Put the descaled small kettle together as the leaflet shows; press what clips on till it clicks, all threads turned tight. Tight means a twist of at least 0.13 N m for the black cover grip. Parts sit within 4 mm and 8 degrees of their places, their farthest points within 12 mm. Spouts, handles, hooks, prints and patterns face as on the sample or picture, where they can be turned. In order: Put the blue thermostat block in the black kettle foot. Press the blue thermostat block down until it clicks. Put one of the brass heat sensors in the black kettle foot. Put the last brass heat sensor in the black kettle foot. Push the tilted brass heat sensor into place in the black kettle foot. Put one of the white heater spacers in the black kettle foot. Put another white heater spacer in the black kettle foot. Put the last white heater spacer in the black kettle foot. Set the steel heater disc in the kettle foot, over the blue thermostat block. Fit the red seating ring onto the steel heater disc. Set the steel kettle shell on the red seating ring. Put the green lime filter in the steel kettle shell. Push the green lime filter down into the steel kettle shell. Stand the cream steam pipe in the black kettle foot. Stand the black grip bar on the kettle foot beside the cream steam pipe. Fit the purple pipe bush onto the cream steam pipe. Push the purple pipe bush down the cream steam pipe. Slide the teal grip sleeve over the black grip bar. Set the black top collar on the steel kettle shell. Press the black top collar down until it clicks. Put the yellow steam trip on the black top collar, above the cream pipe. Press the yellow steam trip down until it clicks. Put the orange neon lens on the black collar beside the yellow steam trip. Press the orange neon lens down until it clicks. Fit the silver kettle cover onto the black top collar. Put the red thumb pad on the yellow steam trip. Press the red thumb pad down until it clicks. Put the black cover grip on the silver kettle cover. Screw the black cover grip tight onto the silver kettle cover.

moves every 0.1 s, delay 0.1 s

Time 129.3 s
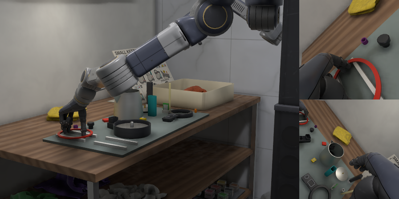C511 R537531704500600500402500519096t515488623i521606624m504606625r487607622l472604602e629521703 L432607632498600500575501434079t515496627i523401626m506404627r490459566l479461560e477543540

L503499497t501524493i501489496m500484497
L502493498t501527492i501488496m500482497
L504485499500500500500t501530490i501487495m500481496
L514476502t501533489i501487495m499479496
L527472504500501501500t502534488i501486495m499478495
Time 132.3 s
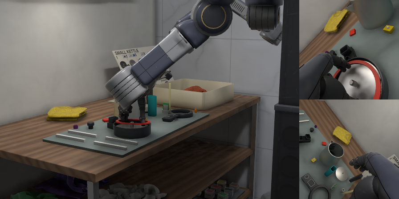C511 R537531705500600500402500519096t515488623i521606624m504606625r487607622l472604602e629521703 L484598640497600500572502431080t517498627i523403627m507403627r490459566l479461560e482551545

Li503491497
hold
Lm494459485
Lt505544479i503492498
hold
Li503493498
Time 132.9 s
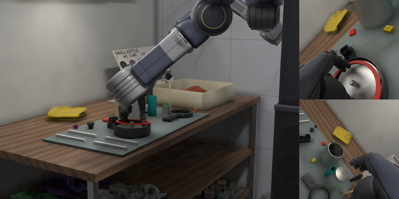C511 R537531705500600500402500519096t515488623i521606624m504606625r487607622l472604602e629521703 L484598640497600500572502431080t517499627i523403626m506404626r490459566l479461560e482551545

hold
hold
Li503493499
hold
Li503494499m495458486
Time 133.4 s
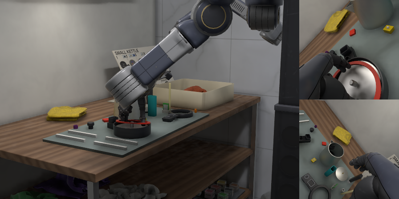C511 R537531705500600500402500519096t515488623i521606624m504606625r487607622l472604602e629521703 L484598640497600500572502431080t517499626i523404626m506404626r490459566l479461560e482551545

Li503495499
Lt505543480i502494499
Lt505542480i502494498
Li502492498
Lt503542481i502491497m496458486
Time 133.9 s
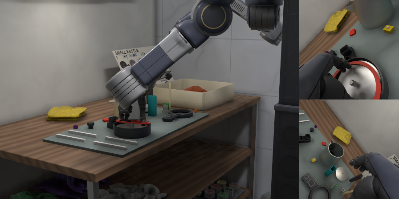C511 R537531705500600500402500519096t515488623i521606624m504606625r487607622l472604602e629521703 L484598640497600500572502431079t516499626i524405627m506404627r490459566l479461560e482551545

Li502488496
Li502486495
Lt503542480i502485494
Lt503543480i502483494
Li502482493m497460485
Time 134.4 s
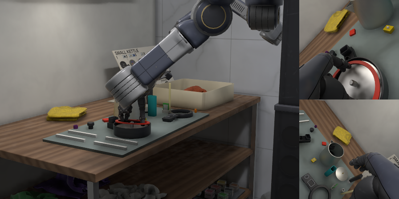C511 R537531705500600500402500519096t515488623i521606624m504606625r487607622l472604602e629521703 L484598640497600500572502431079t515498627i524404627m506402627r490459566l479461560e482551545

Li502480492
Li502479491
Lt504543481i502478491
Li502477490m498461486
Li502477489
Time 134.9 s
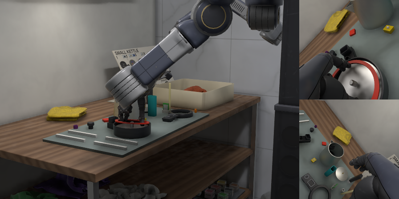C511 R537531705500600500402500519096t515488623i521606624m504606625r487607622l472604602e629521703 L484598640497600500572502431079t515494627i524400626m505399626r490459566l479461560e482551545

Lt504546481i502477489
Li502476489m498464486
Li503477489
Li503477489
Li503478488
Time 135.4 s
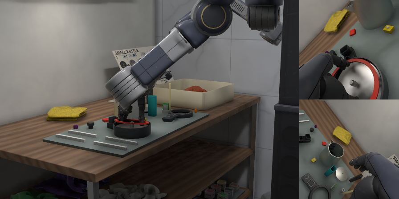C511 R537531705500600500402500519096t515488623i521606624m504606625r487607622l472604602e629521703 L484598640497600500572502431080t517491627i523396625m507396626r490459566l479461560e482551545

hold
Lt503550480i504478488
Li504479488
hold
Lt503551479
Lm496467486
L500500498501500499500
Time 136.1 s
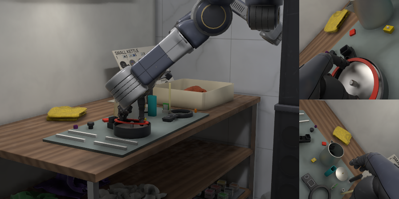C511 R537531705500600500402500519096t515488623i521606624m504606625r487607622l472604602e629521703 L484598640497600500572502431080t517490628i523395625m507395626r490459566l479461560e482551545

L500500498502500499500m495467486
L501500498504500498500
L501500498507500496500t503551479
L500501497508500495500
L500503497507500496500i504479488
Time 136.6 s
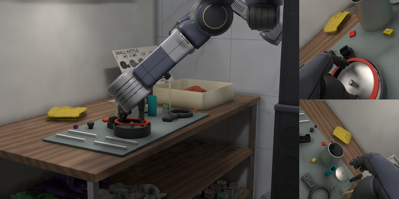C511 R537531705500600500402500519096t515488623i521606624m504606625r487607622l472604602e629521703 L484599640503600509572504431080t517489628i523395625m507394626r490459566l479461560e485553539

L501505498505500497500t502551479m494467486
L501506499
L500505499
Lt502551479i505479488
hold
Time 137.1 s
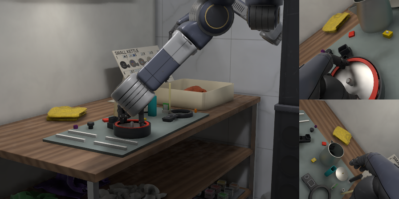C511 R537531705500600500402500519096t515488623i521606624m504606625r487607622l472604602e629521703 L485601640506599514572505431080t517489628i523395624m507394625r490459566l479461560e487555536

Lt501551479i505479488m493468486
hold
Lt501551480
Lt501550480m493468487
hold
L500501499i506479488
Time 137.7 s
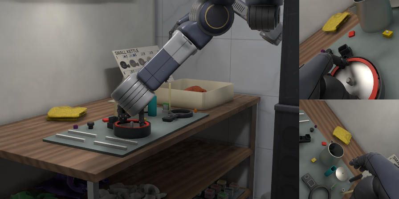C511 R537531705500600500402500519096t515488623i521606624m504606625r487607622l472604602e629521703 L485601640506599514572505431080t516489628i523395624m507394625r490459566l479461560e487555536

Lt501551480
L501501499
hold
Li507479488
Lm492469487
Lt502552479
hold
Lm492469488
hold
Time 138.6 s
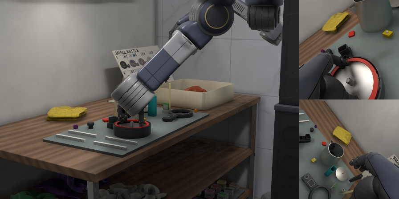C511 R537531705500600500402500519096t515488623i521606624m504606625r487607622l472604602e629521703 L485601640506599513572505431080t515489628i523395624m507394625r490459566l479461560e487555536

Li508479488
Lt502552478
hold
Lt502553478
hold
Lt502552478m491469487
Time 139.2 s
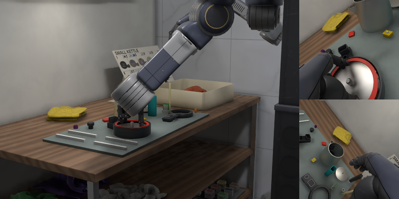C511 R537531705500600500402500519096t515488623i521606624m504606625r487607622l472604602e629521703 L485601640506599513572505431080t515489628i523395625m507394625r490459566l479461560e487555536

hold
Li509478488
hold
Lt503552478
hold
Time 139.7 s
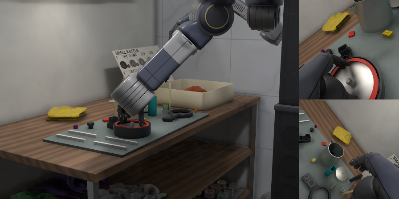C511 R537531705500600500402500519096t515488623i521606624m504606625r487607622l472604602e629521703 L485601640506599513572505431080t515490628i523395625m507395625r490459566l479461560e487555536

hold
Lt503552478i509479488
Lt504552479
Lt504551479i510479488m490468487
hold
hold
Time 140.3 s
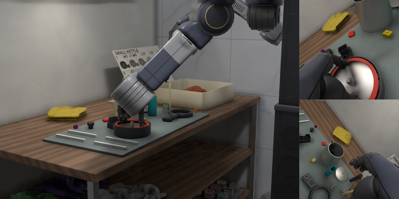C511 R537531705500600500402500519096t515488623i521606624m504606625r487607622l472604602e629521703 L485601640506599513572505431080t517490628i523395625m507395625r490459566l479461560e487555536

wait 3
Li510480488
hold
R499500499t500505501i500495501m500494500r500494500l500496502 L500500499t500526494i504498499m496493498
R494504500500502500500t500512501i500488501m500488500r500488500l500491505 L498500501t498511496i501511501m499508500
R486509502500504500500t500512501i500487501m500488500r500488500 L497500503t498508497i501512501m499511500
R474516504500508500500t500513500i500489500m500488500r500488500l501494503 L497500503i500509499m500511500e496496505
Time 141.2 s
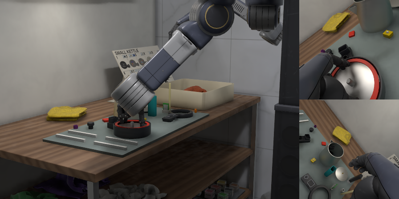C511 R535533705500600500402500521085t515497624i521596626m504598625r488598622l472598606e626522703 L484601641506599513572505431078t516495626i524403626m506400625r490459566l479461560e487555537

R465522506500511500500t500512500i500489500m500488500r500488500l501491503 L497499502t499500499i500502499m500505500
R460525506501512500500t500512500i500489500m500488500r500488500l500490502 L498496500i500504500m500505500
R458526506501512501500t500512500i500489500m500488500r500488500l500489501 L499492499t500490500i499506500m500505499r500500499l500500499
R458526506500513501500t500511500i500488500m500488500r500488500l500488500e464503506 L500487499500500501500t500499500i500501500m500501500l500501500
R458527506500513501500t500510500i500488500m500488500r500488500l500488500e462502504 L499484494500499501500i499500500m500501500
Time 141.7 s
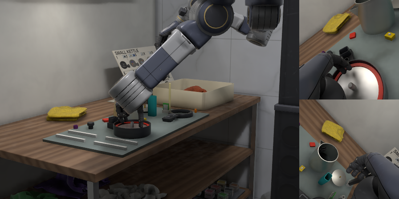C511 R515546709500600499409501541049t515515624i521579626m504579625r488579622l472583609e609523708 L483599642506599514572505431065t515492624i524412625m506411625r490459566l479461559e485553538

R458527506501513500500t500509500i500494500m500495500r500495500l500494500 L492485479499497501500i500499500
R458526506501513500500t500502500i500496500m500495500r500496500l500495500 L486487465497496501500
R458526506501513501500t500503500l500496500 L482489456497495501500r500500501l500499500e502489466
R458526506501513501500t500503499i500496499l500497500 L481489454497495501500e503486463
R458526506501513501500t500501500i500499500 L481489454496495501500e505485464
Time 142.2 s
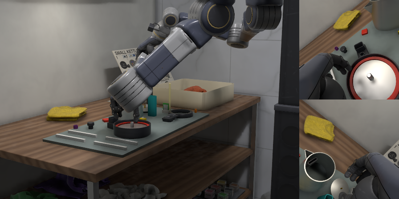C511 R492561713500600499421501562030t515524625i521569626m504568625r488569622l472571609e587526706 L476592626503599510577505436068t515495624i523411625m506411625r490460566l478461560e486548523

R458526507501512501500t500501500 L481489454496495501500e507483465
R460526507500512501500 L481490455496495501500
R465523506500511501500 L481490455496494501500
R478519504501507501500 L482490457496495501500
R490513502501504500500 L485491461496496501500e511482474
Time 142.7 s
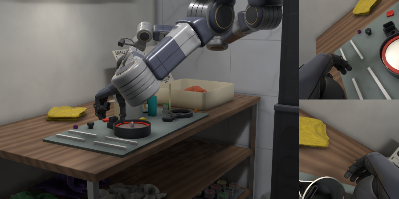C511 R470575717500600499436500577027t515525624i521568626m504568625r488569622l472571609e566528699 L465586601500600504583502444069t515495624i523411625m506411625r490459566l478461560e493540503

R498506501 L490493472497497501500e508486482
L494495483e505492490
L497497493499499500500e501496497
L500499499500499500500e498498501
R501500500 Le498500502
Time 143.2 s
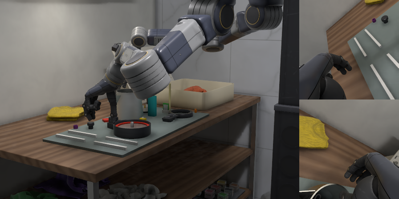C511 R469577717500600500438500578027t515526624i521568626m504568625r488569622l472571609e565528698 L460584590499600500585501447069t515495624i523411625m506411625r490459566l478461560e496535498

hold
hold
hold
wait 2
R502505500t500505500i500495500m500495500r500495500l500495500
R502511500t501510498i500494499m500497499e500502499
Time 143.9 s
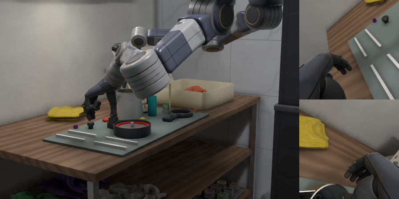C511 R469578717500600500438500578027t515526624i521568626m504568625r488569622l472571609e565529698 L460584590499600500585501448069t515495624i523411625m506411625r490459566l478461560e496535498

R501514500t500502500i500496500m500497500r500497500l500497500
R501514500t500508498i500494498m500497499r500499500l500499500
R501514499t501518494i500489497m500494498
R502513500t500502500i500499500m500499500
R501507500t499492503i500506502m500502501
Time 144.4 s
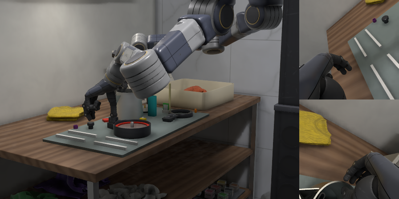C511 R469586717500600500438500578002t516541621i521556623m504560624r488564622l472566609e565532697 L460584590499600500585501448069t515495624i523411625m506411625r490459566l478461560e496535498

Rt499487504
Rt500493502
Rt500498500i500501500
Rt500507499i500495499m500496500r500495500l500496500
Ri500494499m500495500l500495500
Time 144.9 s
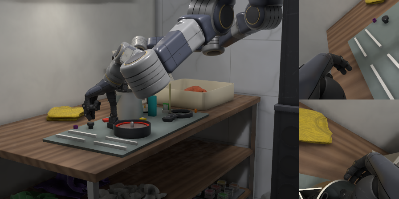C511 R469587717500600500438500578017t515531625i521562625m504563625r488563622l472565609e565532697 L460584590499600500585501448069t515495624i523411625m506411625r490459566l478461560e496535498

Rt500506500i500495500m500495500r500494500l500495500
Rt500504500i500496500m500495500r500494500l500495500
Rt500503500i500496500m500495500r500494500l500495500
Rt500504500i500495500m500495500r500494500l501495500
Rt500504500i500495500m500495500l501495500
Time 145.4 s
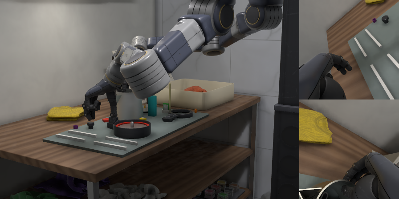C511 R469587717500600500438500578001t515539624i521555625m504555626r488553622l472557609e565532697 L460584590499600500585501448069t515495624i523411625m506411625r490459566l478461560e496535498

Rt500504500i500501500m500500499l500496500
Rt501507497i500496498m500498498r500496500l500495500
Rt503522489i499488494m500493496
Rt505534480i498480490m501489494
Rt505536478i498478489m501488494
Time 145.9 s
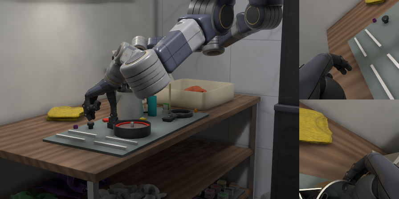C511 R469587717500600500438500578000t515543623i522553625m504553625r487549622l472551609e565532697 L460584590499600500585501448069t515495624i523411625m506411625r490459566l478461560e496535498

R502497500t505535479
R502490500r500499499
R501482500500498500500r500500499
R501472497500492500500
R502465492500486500500e507487509
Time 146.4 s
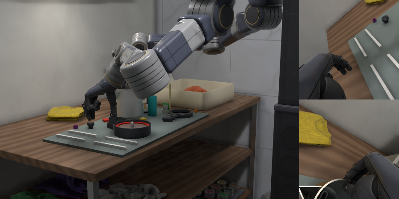C511 R469580717500600501434500575000t515543623i521554625m503553624r487548621l472550609e566530698 L460584590499600500585501448069t515495624i523411625m506411625r490459566l478461560e496535498

R502473479499483500500e509490508
R503484468499481500500e508496505
R503492462500481500500e507501503
R503494461500481500500e504502501
R503495460499482500500e502502500
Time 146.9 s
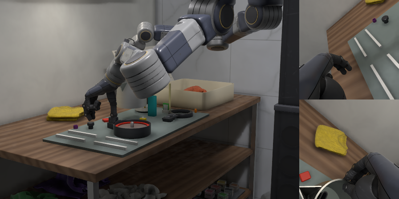C511 R470572701500600501412499547000t515543623i521553625m503553624r487548621l472550609e571528701 L460584590499600500585501448069t515495624i523411625m506411625r490459566l478461560e496535498

R503494460499482500500
R504494460500481499500
R503493461500481500500
R503493461499482500500
R503494460499482500500e493498498
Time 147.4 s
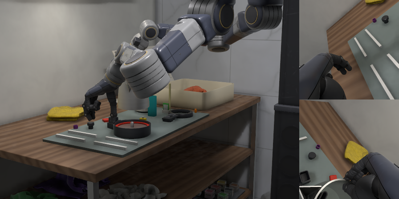C511 R471569679500600500401499514000t515543623i521553625m503553624r487548621l472550609e571529701 L460584590499600500585501448069t515495624i523411625m506411625r490459566l478461560e496535498

R503494460500481500500e492496498
R503493461500481500500e491497497
R504493461500482499500e489499495
R504494460500482499500e487498494
R503494460499481500500e486496494
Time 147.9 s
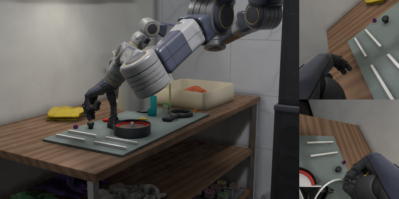C511 R472566657500600501402500479000t515543623i521553625m503553624r487548621l472550609e566528699 L460584590499600500585501448069t515495624i523411625m506411625r490459566l478461560e496535498

R503494461499481500500
R504494462500482500500t505534480m501490495
R503496463500482500500
R503504469500482499500
R503512477500483499500
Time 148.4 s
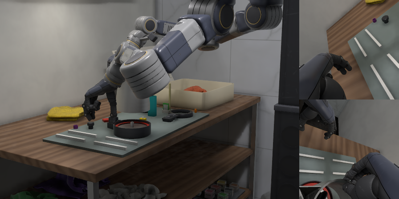C511 R473565637500600500416500446000t515543623i521553625m503553624r487548621l472550609e558527694 L460584590499600500585501448069t515495624i523411625m506411625r490459566l478461560e495535498

R502516487500487500500
R502515495500492500500
R502508499
R502502500500499500500
hold
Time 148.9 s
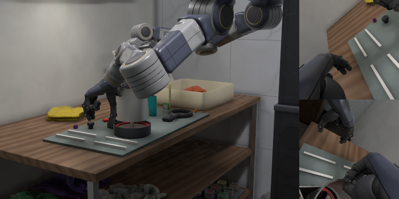C511 R473571633500600500424500435000t515543623i521553625m503553624r487548621l472550609e557531692 L460584590499600500585501448069t515495624i523411625m506411625r490459566l478461560e495535498

hold
hold
hold
hold
R502498501
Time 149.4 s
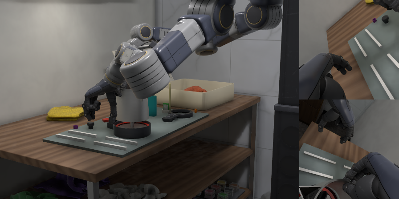C511 R473571633500600500424500435000t515543623i521553625m503553624r487548621l472550609e557531692 L460584590499600500585501448069t515495624i523411625m506411625r490459566l478461560e496535498

hold
hold
R501499500t504534480
hold
R501501500
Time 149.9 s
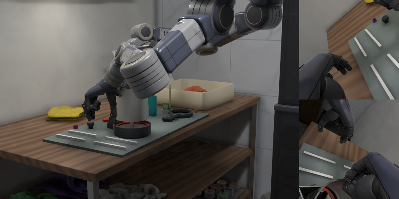C511 R473571633500600500424500435000t515543623i521553625m503553624r487548621l472550609e557531692 L460584590499600500585501448069t515495624i523411625m506411625r490459566l478461560e496535498

R502503500500499499500
R502506501499499499500e500500500
R501507501499499499500
R501507501499498499500
R502507500
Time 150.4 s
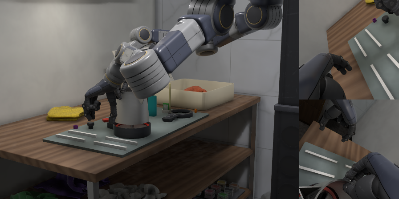C511 R473575634501600499426500433000t515543623i521553625m503553624r487548621l472550609e557532691 L460584590499600500585501448069t515495624i523411625m506411625r490459566l478461560e496535498

R502505500
hold
hold
Ri498477489
hold
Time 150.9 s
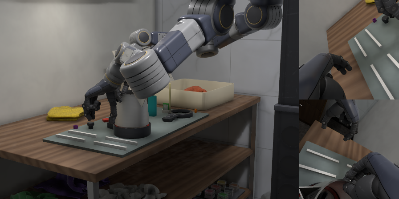C511 R473576633501600499426500433000t515543623i521553625m503553625r487548621l472550609e557533691 L460584590499600500585501448069t515495624i523411625m506411625r490459566l478461560e496535498

R501500500
R502503500
R502506499
R502506500
R502505501
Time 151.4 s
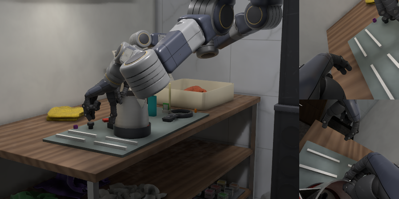C511 R473578633501600498426500433000t515543623i522553625m503553624r487549621l472550609e558534690 L460584590499600500585501448069t515495624i523411625m506411625r490459566l478461560e496535498

R501504502
hold
hold
hold
R501497503
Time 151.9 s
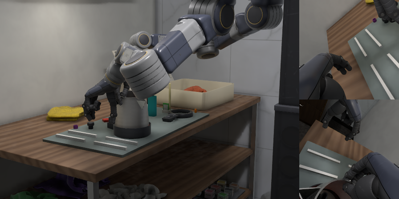C511 R473579632501600498426500433000t515543623i522553625m503553624r487549621l472550609e557534690 L460584590499600500585501448069t515495624i523411625m506411625r490459566l478461560e495535498

R501492502500501500500i497477487
R501487501498502500500
R502483500496502500500
R502484502495502500500
R502488503495502499500
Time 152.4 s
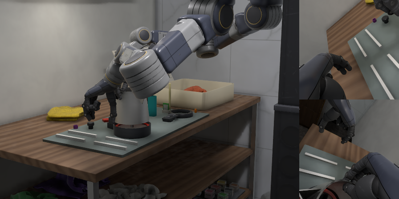C511 R473573633501600493424496435000t515542623i521552625m503553625r487549621l472550609e558534691 L460584590499600500585501448069t515495624i523411625m506411625r490459566l478461560e495535498

hold
R501498501
hold
hold
hold
hold
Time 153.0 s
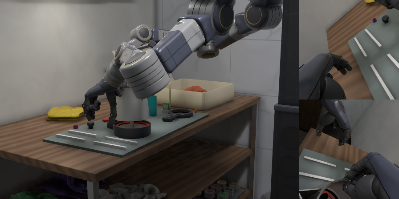C511 R473571634502600491423495436000t515542623i521552625m503553625r487549621l472550609e559534691 L460584590499600500585501448069t515495624i523411625m506411625r490459566l478461560e496535498

R502503500502501501500
R502508499503501501500e501500501
R502511499503501501500
R502509499503501501500
R502505499t504533481i498478488r500499500
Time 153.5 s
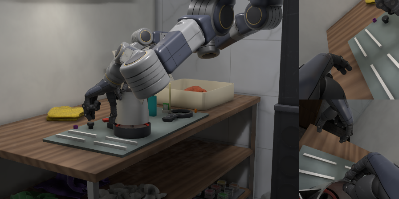C511 R473576633500600495422497437000t515542623i521552625m503553625r487549621l472550609e559534692 L460584590499600500585501448069t515495624i523411625m506411625r490459566l478461560e495536498

R502501499501500500500
hold
hold
R501502501
R501505501501499499500r501495497
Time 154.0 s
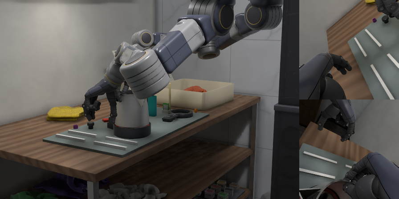C511 R473577633500600496423497437000t514542623i520553625m503553625r487548622l472550609e559535691 L460584590499600500585501448069t515495624i523411625m506411625r490459566l478461560e495536498

R502506500
R502505500
R502503500
hold
hold
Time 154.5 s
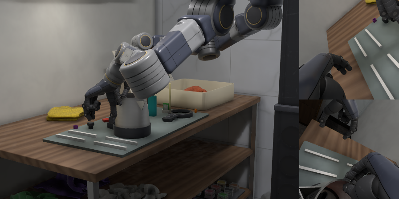C511 R473579633500600497423498436000t515542623i520553625m503552624r487546620l472550609e559536691 L460584590499600500585501448069t515495624i523411625m506411625r490459566l478461560e495536498

hold
hold
R501500500
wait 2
R502501500500500501500t503526487i499482491m502493497r501498499
Rt501509497i500494498m501497499r500499500
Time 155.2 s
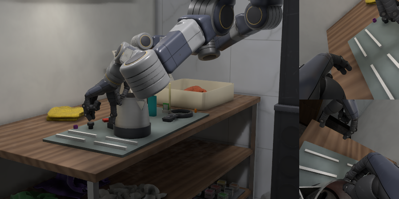C511 R473579633500600496423498436000t515542623i520553625m503552624r488546620l472550609e559536691 L460584590499600500585501448069t515495624i523411625m506411625r490459566l478461560e495536498

Rt500499500i500501500m499501500r500501500l500501500
Rt500498500i499502500m499502500r500502500l500503500
R501501500500500499500t500498500i499503500m499504500r500504500l500504500
R501500500t500497500i500504500m500504500r500505500l500505500
Rt500489500i500511500m500510500r499517501l500514500
